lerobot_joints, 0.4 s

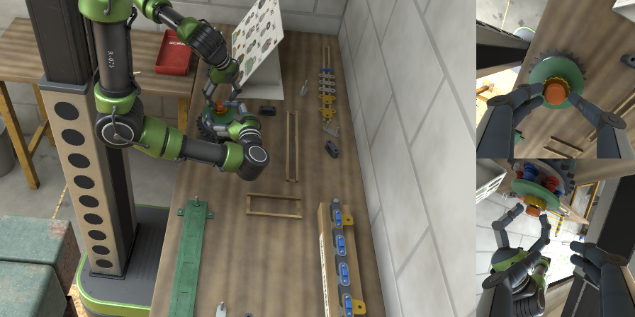R joints -9 -10 82 95 -90 135, 253 35 1010, -67 70 -23, -60 -70 -39, 43, tips 0 -31 146, 12 30 146, -12 30 147. L joints -43 -35 125 -35 -77 -108, 249 140 960, -5 -3 -100, 90 43 -5, 37, tips 0 28 146, 12 -26 147, -12 -26 147. Torso joints 808. Base. Camera 335 -987 1894, -1 69 -72, 99 9 8
{"right_j1.pos": -9.4, "right_j2.pos": -9.7, "right_j3.pos": 81.7, "right_j4.pos": 94.8, "right_j5.pos": -89.8, "right_j6.pos": 135.3, "right_grip.pos": 34, "right_thumb_x.pos": 0.0, "right_thumb_y.pos": -30.9, "right_thumb_z.pos": 145.7, "right_index_x.pos": 11.5, "right_index_y.pos": 29.6, "right_index_z.pos": 146.3, "right_middle_x.pos": -11.5, "right_middle_y.pos": 29.5, "right_middle_z.pos": 146.6, "left_j1.pos": -42.6, "left_j2.pos": -34.8, "left_j3.pos": 125.4, "left_j4.pos": -34.8, "left_j5.pos": -77.5, "left_j6.pos": -107.9, "left_grip.pos": 29, "left_thumb_x.pos": 0.0, "left_thumb_y.pos": 27.7, "left_thumb_z.pos": 145.8, "left_index_x.pos": 11.5, "left_index_y.pos": -26.4, "left_index_z.pos": 146.9, "left_middle_x.pos": -11.5, "left_middle_y.pos": -25.8, "left_middle_z.pos": 146.9, "t1.pos": 808.1, "forward.pos": 0.0, "left.pos": 0.0, "turn_left.pos": 0.0}

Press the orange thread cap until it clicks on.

{"right_j1.pos": -8.6, "right_j2.pos": -9.6, "right_j3.pos": 81.9, "right_j4.pos": 94.6, "right_j5.pos": -90.5, "right_j6.pos": 135.7, "right_grip.pos": 37, "right_thumb_x.pos": 0.0, "right_thumb_y.pos": -35.0, "right_thumb_z.pos": 145.7, "right_index_x.pos": 11.5, "right_index_y.pos": 33.6, "right_index_z.pos": 146.3, "right_middle_x.pos": -11.5, "right_middle_y.pos": 33.6, "right_middle_z.pos": 146.6, "left_j1.pos": -42.6, "left_j2.pos": -34.9, "left_j3.pos": 126.0, "left_j4.pos": -34.7, "left_j5.pos": -78.0, "left_j6.pos": -108.3, "left_grip.pos": 40, "left_thumb_x.pos": 0.0, "left_thumb_y.pos": 36.4, "left_thumb_z.pos": 145.7, "left_index_x.pos": 11.5, "left_index_y.pos": -35.1, "left_index_z.pos": 146.7, "left_middle_x.pos": -11.5, "left_middle_y.pos": -34.5, "left_middle_z.pos": 146.8, "t1.pos": 808.1, "forward.pos": 0.0, "left.pos": 0.0, "turn_left.pos": 0.0}
